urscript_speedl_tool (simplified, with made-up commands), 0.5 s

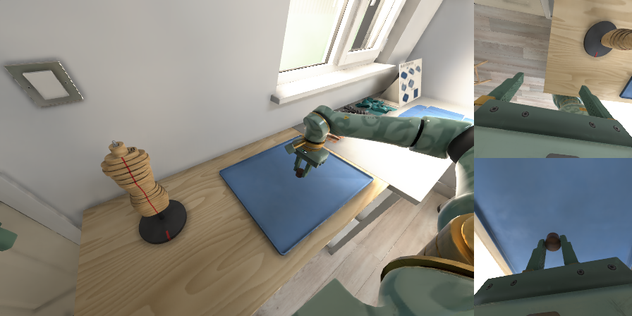R 242 437 414, 0 100 1, -56 -1 83, 29. L -364 220 55, 0 100 0, 88 0 47, 110. Base. Head -28 42. Camera 518, 0 67 74, 100 0 0

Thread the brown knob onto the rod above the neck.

right: speedl(in_tool([0.169, 0.069, -0.213, 0.00, 0.00, 0.00]), a=5)
right: rq_move(194)
left: speedl(in_tool([0.000, 0.000, 0.000, 0.00, 0.00, 0.00]), a=5)
left: rq_move(0)
set_base([0.000, 0.000, 0.000])
set_head([0.00, 0.00])
